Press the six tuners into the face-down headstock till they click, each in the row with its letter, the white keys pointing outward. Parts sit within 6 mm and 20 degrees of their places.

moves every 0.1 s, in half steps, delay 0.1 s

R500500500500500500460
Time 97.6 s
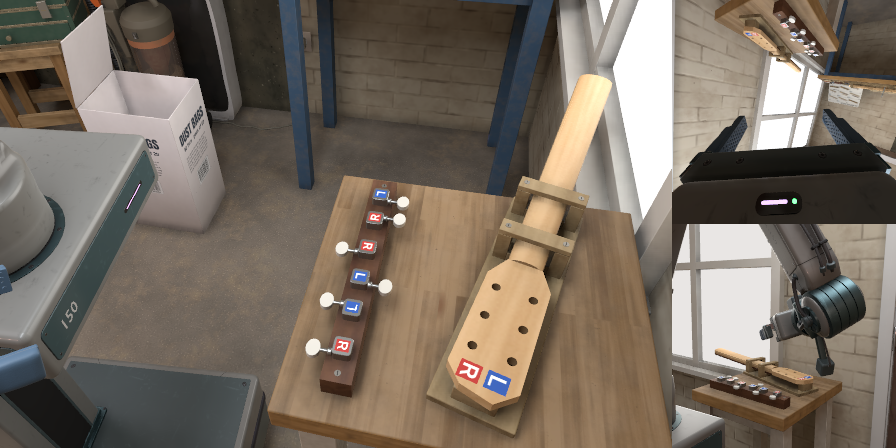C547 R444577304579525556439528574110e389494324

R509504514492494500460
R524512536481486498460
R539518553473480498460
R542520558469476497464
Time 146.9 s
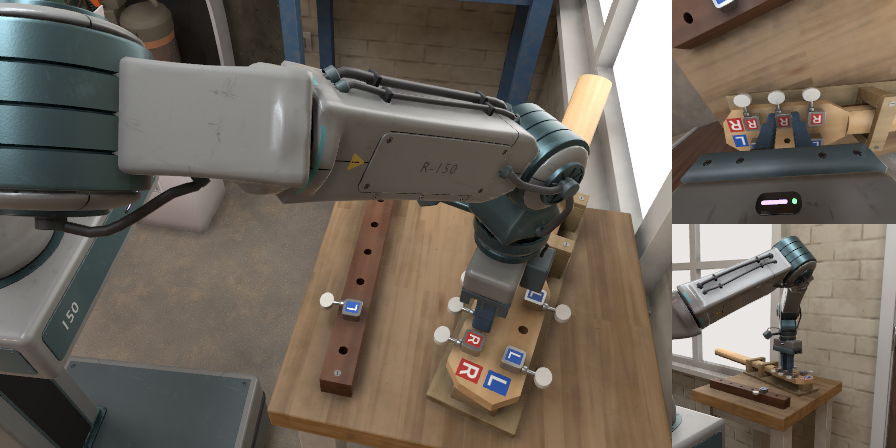C547 R538633338502600499548500588022e461541309

R500496500500500500512
hold
hold
R498498500
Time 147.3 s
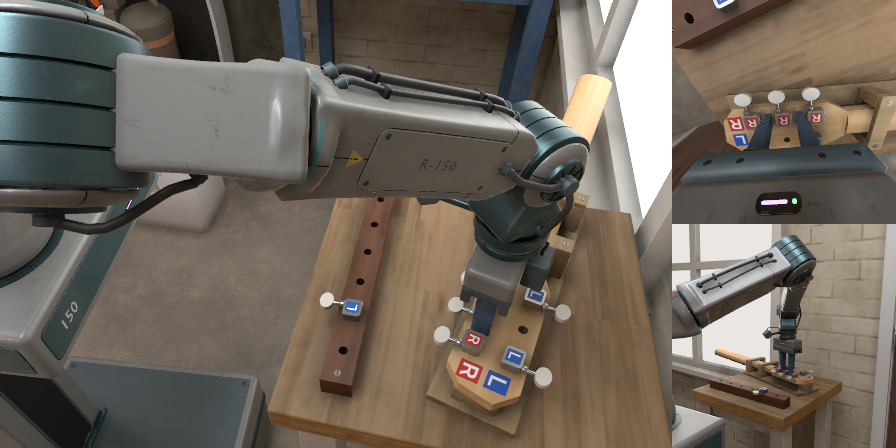C547 R539632338502600499548500588034e461541309

R498494500
R498484500e497498497
R496464501
R484446502
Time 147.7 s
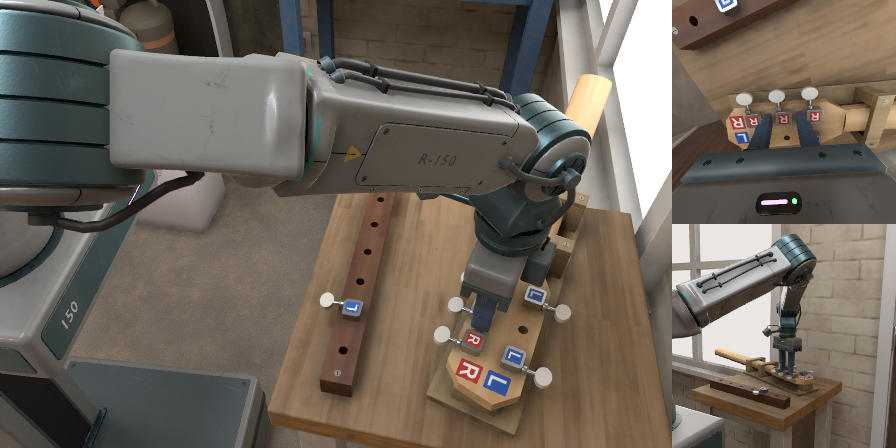C547 R538630338502600499548500588034e461540309

R448448507500492500500
R413464513500482502500
R393482518500478502500e433448474
R389494519500478502500
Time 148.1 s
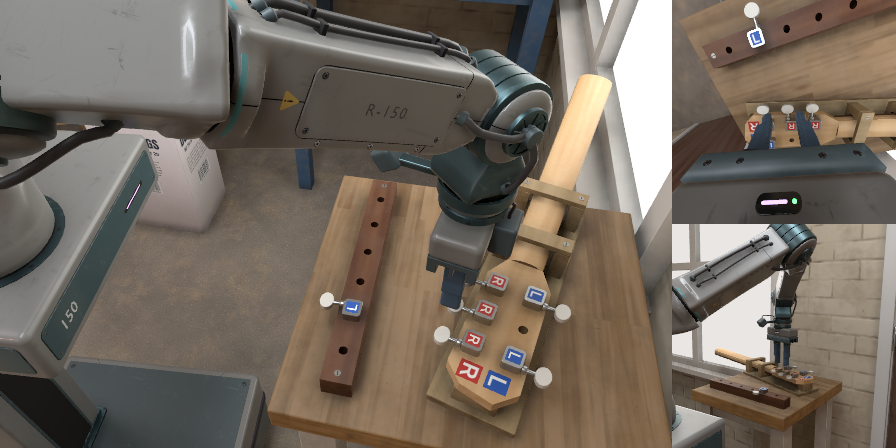C547 R526621340502600499541500591034e452531307

R391508518503478503500
R402518518503480503500
R425532515500484502500
R451540509500488502500
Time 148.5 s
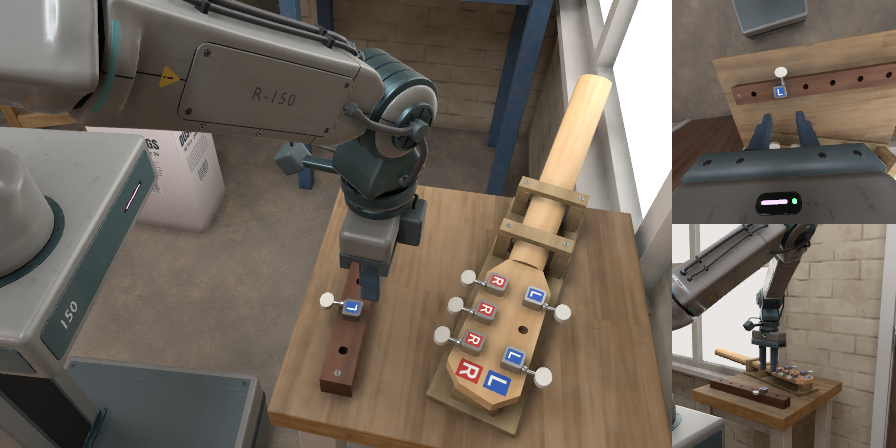C547 R505623343501600500527500596034e440523303

R476538503
R490528500
R498514502
R500506502
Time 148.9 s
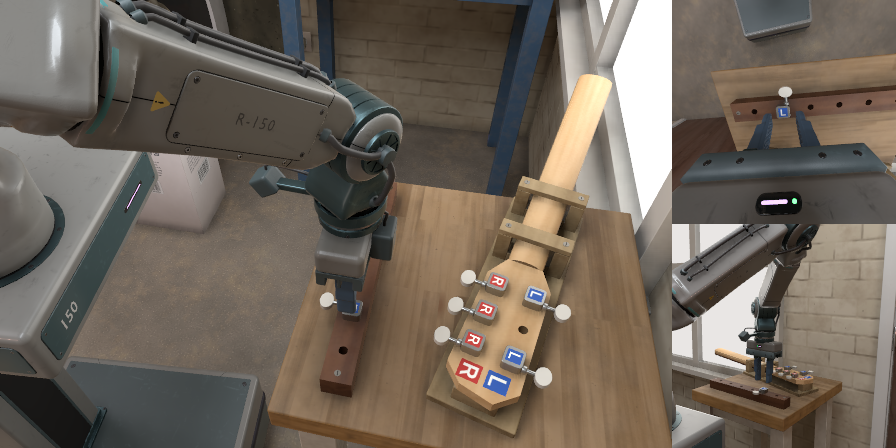C547 R500630344500600500523500597034e439523302

hold
R500500498
R500502498
R500520498
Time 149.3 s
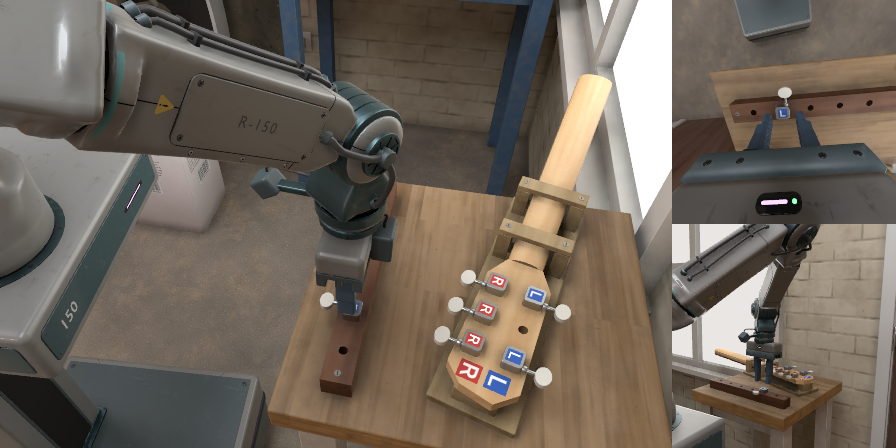C547 R500630344500600500523500597034e440524302

R502538498
R502542500e521526493
R500534500e515522495
R500520500e509512496
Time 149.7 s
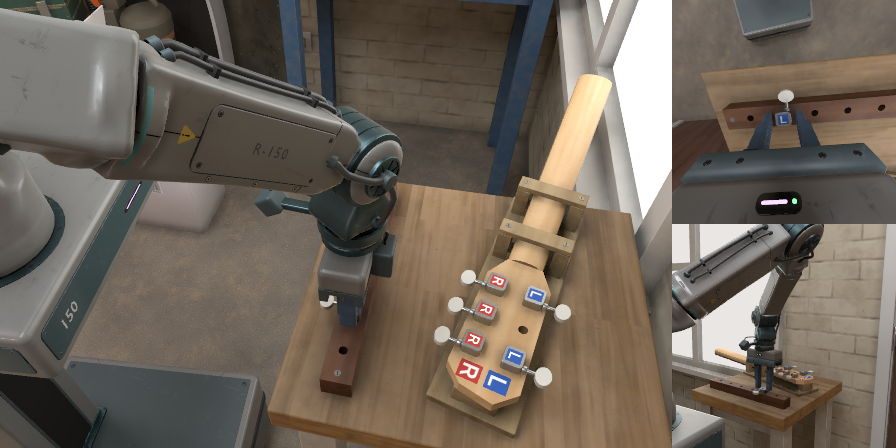C547 R500636344500600500523500597034e443527301

Re504504499
hold
R498500500500500500466
hold
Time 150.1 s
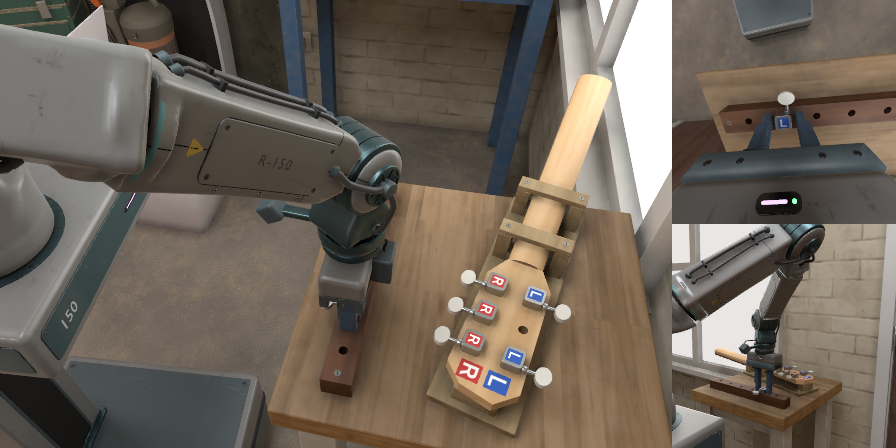C547 R500639344500600500523500597034e444529301

hold
hold
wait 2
R500476500
R502452500
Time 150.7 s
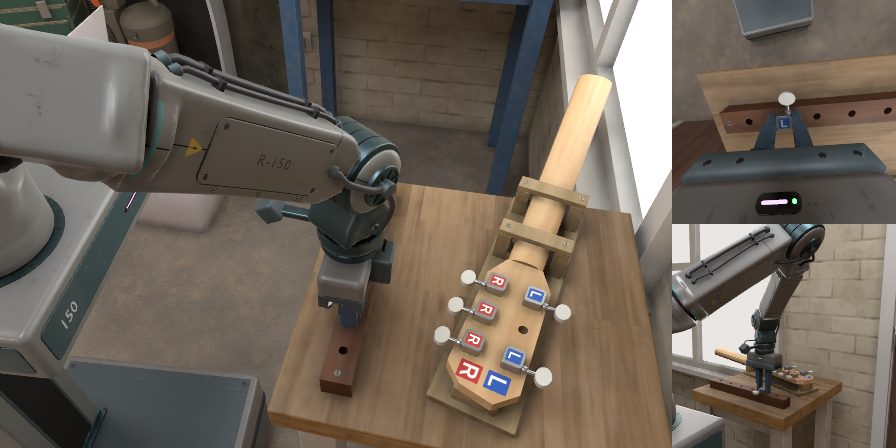C547 R500639344500600500523500597022e444528301

R502434500500506500500
R504434499500516500500
R510444498500536500500
R516458496500558500500
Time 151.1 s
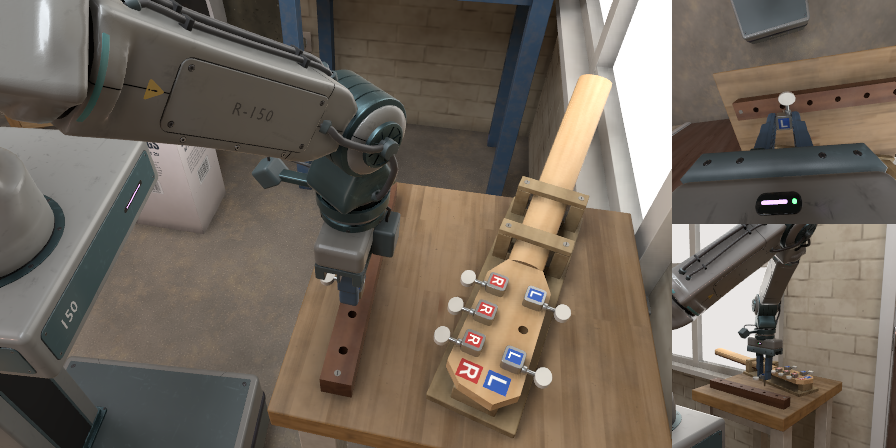C547 R501626344500600500531500595022e439522303

R523466495498578500500e500476529
R533470493498588500500
R539476489500592502500
R545482490500594500500
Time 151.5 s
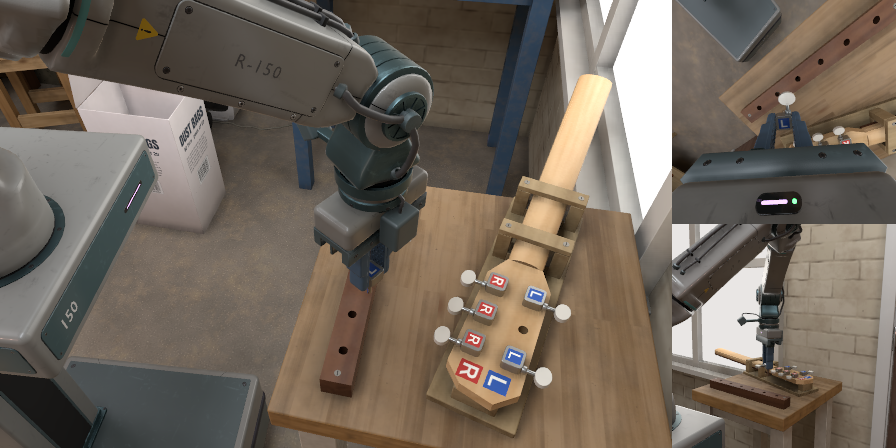C547 R505620343500600500571500570022e438517309

R546490488498594500500
R547496489498594500500
R547500489498594500500
R548500487498594500500e532508526
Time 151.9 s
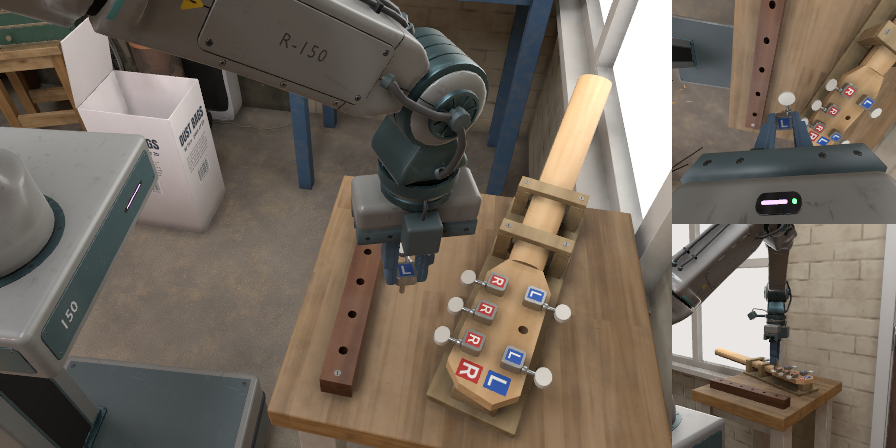C547 R514617341500600500599500510022e443515316

R548500487498594500500e531512522
R548500487500594500500
R549500489500594498500
R547500489498594498500
